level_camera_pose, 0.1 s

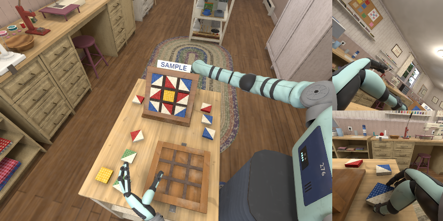R 46 687 743, -39 74 -54, -81 0 59, 33, tips 13 8 105, 13 69 105, 6 37 57. L -49 451 158, 17 -14 98, 95 29 -12, 81, tips 13 10 103, 18 -89 104, 3 -89 105. Base. Camera 705, 2 77 64, 100 -3 0
R511672436461574446419500559033t500500500i500500500m500500500 L488613289517486598595529488081t500500500i500500500m500500500 B500500500

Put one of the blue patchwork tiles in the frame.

R512667436461574446419500559018t500514498i501486499m500500499
